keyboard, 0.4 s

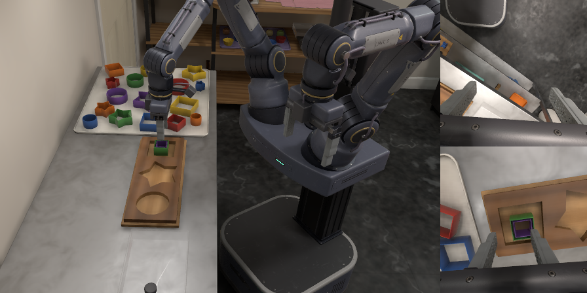R -141 751 1084, -1 100 0, -5 0 -100, 50. L 208 542 747, 0 100 0, 54 0 -84, 110. Base. Camera 833, 3 60 80, 100 -4 0

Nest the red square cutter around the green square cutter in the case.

R> d14 r8 w72 e14 z15
